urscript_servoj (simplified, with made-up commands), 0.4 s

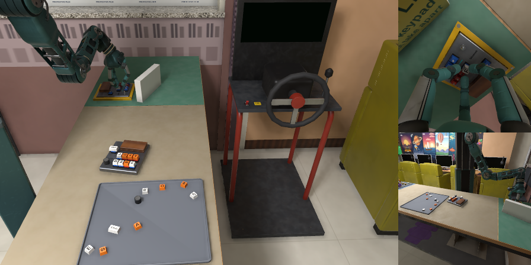R joints -49 26 82 -40 -97 -109, 433 297 855, 1 0 -100, -86 51 -1, 20, tips 0 -18 153, 16 9 152, -16 9 152. Torso joints 697. Base. Camera -61 -949 1495, 50 64 -58, 79 -62 1
servoj([-0.8538, 0.4537, 1.4247, -0.6958, -1.6871, -1.9048])
rq_move(221)
set_thumb([0.000, -0.018, 0.153])
set_index([0.016, 0.009, 0.152])
set_middle([-0.016, 0.009, 0.152])
set_torso([0.697])
set_base([0.000, 0.000, 0.0000])

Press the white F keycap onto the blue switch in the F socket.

servoj([-0.8522, 0.4402, 1.4121, -0.6818, -1.6441, -1.9121])
set_index([0.015, 0.009, 0.152])
set_middle([-0.016, 0.009, 0.153])
set_base([0.000, 0.000, 0.0003])
